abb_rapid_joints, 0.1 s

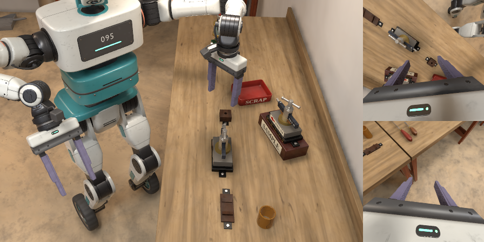R joints -30 118 34 121 -99 55 56, 519 -318 174, 59 0 -81, 0 -100 0, 75. L joints 104 44 -85 92 -79 104 -36, 483 234 184, 0 0 -100, -100 -8 0, 95. Torso joints 346. Base. Camera 1167 -468 979, -57 44 -69, 61 80 1
T_ROB_R: MoveAbsJ [-30.3,117.6,34.3,121.2,-99.0,55.1,56.3], vmax, fine, tool0;
T_ROB_R: g_MoveTo 75.4;
T_ROB_L: MoveAbsJ [103.7,44.1,-85.4,91.9,-79.5,103.8,-36.2], vmax, fine, tool0;
T_ROB_L: g_MoveTo 94.9;
Set_torso [346.1];
Set_base [0.0,0.0,0.0];

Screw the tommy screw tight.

Stop;
